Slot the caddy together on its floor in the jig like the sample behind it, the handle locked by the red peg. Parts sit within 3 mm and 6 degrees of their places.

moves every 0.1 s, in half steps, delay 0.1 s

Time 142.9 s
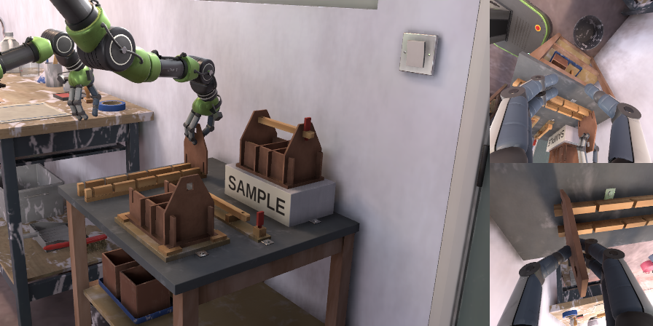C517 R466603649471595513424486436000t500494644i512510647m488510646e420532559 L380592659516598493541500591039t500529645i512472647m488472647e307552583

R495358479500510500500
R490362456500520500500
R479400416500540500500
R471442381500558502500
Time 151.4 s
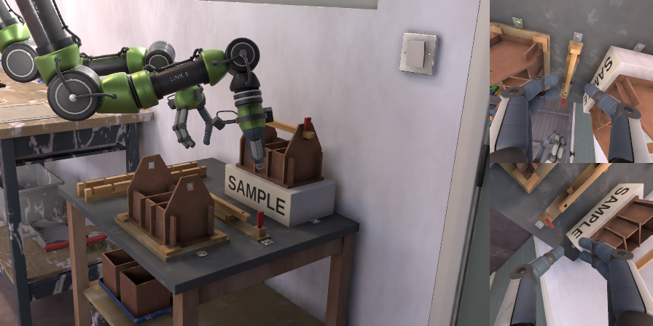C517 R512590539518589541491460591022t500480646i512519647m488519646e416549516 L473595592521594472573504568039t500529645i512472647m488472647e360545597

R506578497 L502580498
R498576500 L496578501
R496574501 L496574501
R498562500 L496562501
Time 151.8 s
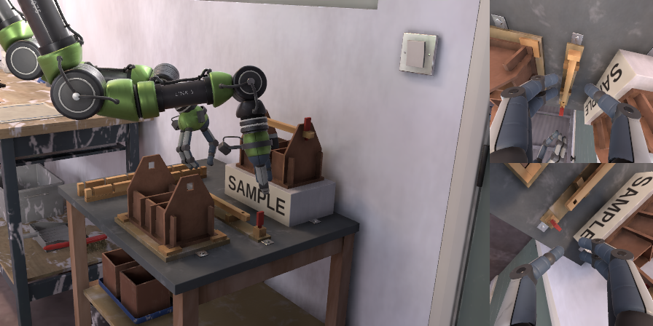C517 R515605538519589541494459591022t500480646i512519647m488519646e418548515 L474611591521593471573504568039t500529645i512472647m488472647e364543597

R498546500 L496546501
R498524500 L498526502
hold
hold
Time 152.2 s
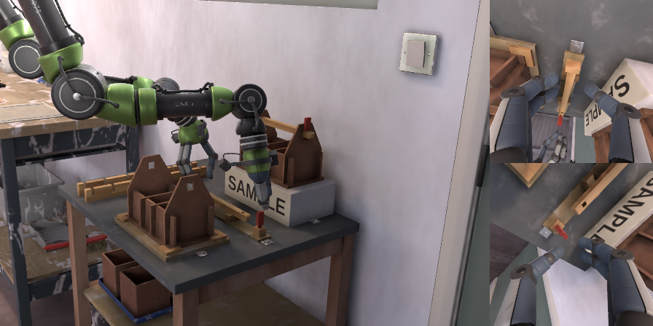C517 R515612538519589541494460591022t500480646i512519647m488519646e418548515 L474617591521593471573504568039t500529645i512472647m488472647e365542597

hold
L496498499
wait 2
L496498501
R496496501
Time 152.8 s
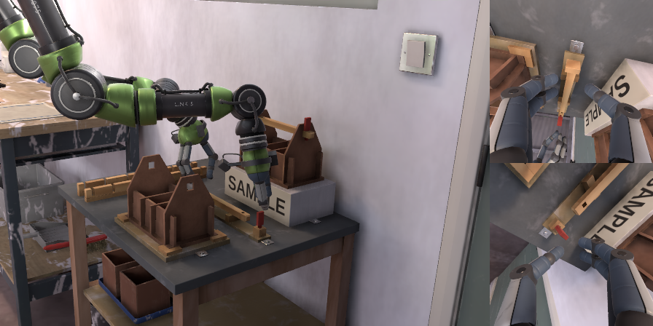C517 R515612538519589541494460591022t500480646i512519647m488519646e418548515 L474617591522593471573504568039t500529645i512472647m488472647e365542597

hold
hold
hold
hold
L498512502t500495500i500505500m500505500
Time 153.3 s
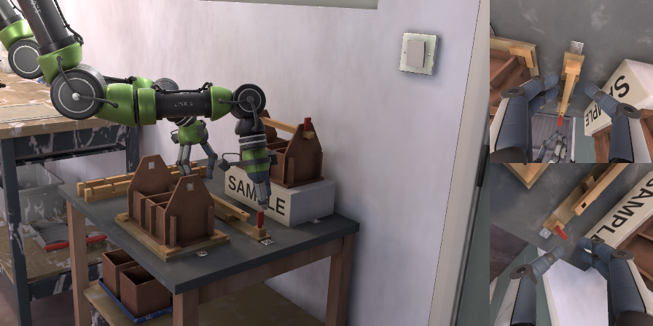C517 R515612538519589541494460591022t500480646i512519647m488519646e418548515 L474617591522593471573504568039t500529645i512472647m488472647e365542597

L498526502
L496540501t500495500i500505500m500505500
L496544501t500495500i500505500m500505500
L496540501t500495500i500505500m500505500
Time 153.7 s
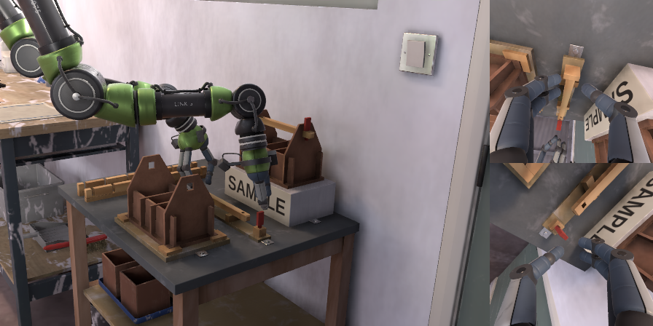C517 R515612538519589541494460591022t500480646i512519647m488519646e418548515 L474623591521593471573504568028t500523645i512478647m488478647e367541597

L498528500t500495500i500505500m500505500
L498514500t500495500i500505500m500506500
L496506499t500501500i500500499m500505500
Lt500499499i500502499m500501499
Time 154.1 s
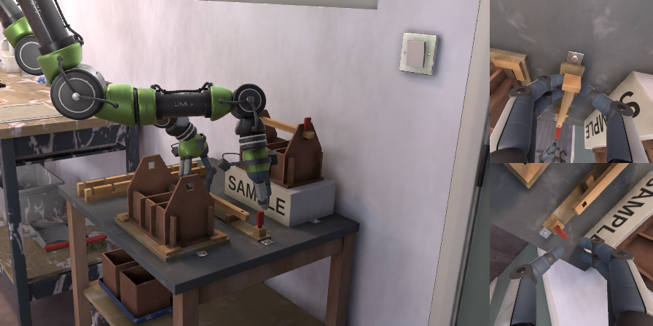C517 R515612538519589541494460591022t500480646i512519647m488519646e418548515 L474627591522593471573504568021t500520646i512481647m488483647e369540597

Lt500487495i500510496m500508496
Lt500476489i500518494m500516493
Lt500470484i500524490m500522490
Lt500472485
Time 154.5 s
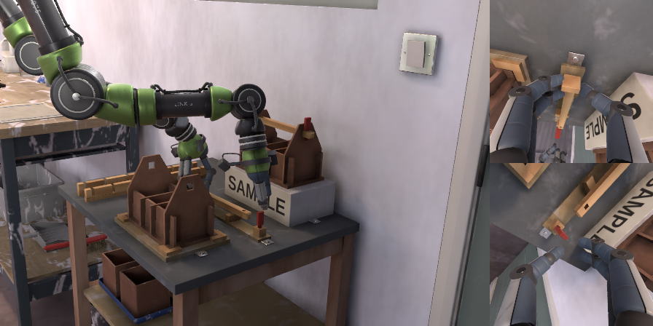C517 R515612538519589541494460591022t500480646i512519647m488519646e418548515 L474627591522593471573504568017t500517644i512481646m488484646e369540597

L498496502t500474487i500525490
L498482502m500523490
L496466501
L485442508
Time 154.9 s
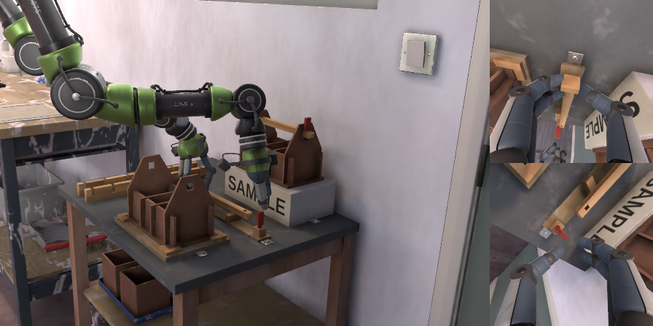C517 R515612538519589541494460591022t500480646i512519647m488519646e418548515 L474625591521593471573504568017t500517644i512481646m488484646e368541597

L467426518
L432426539
L399438559
L377450572
